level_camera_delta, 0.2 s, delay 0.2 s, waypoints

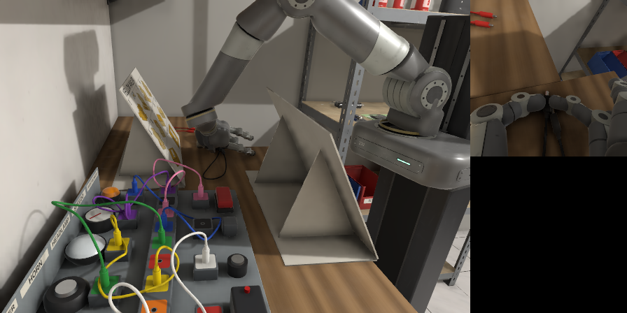R -25 396 1049, 22 64 74, 97 -18 -14, 4, tips 0 -17 158, 30 105 171, 0 10 160, -30 112 167. Base. Camera 1267, 2 38 93, 100 -6 0

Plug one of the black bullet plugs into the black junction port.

R481503515501489500496t500507496i500493504m500488493r500490506 B500500500
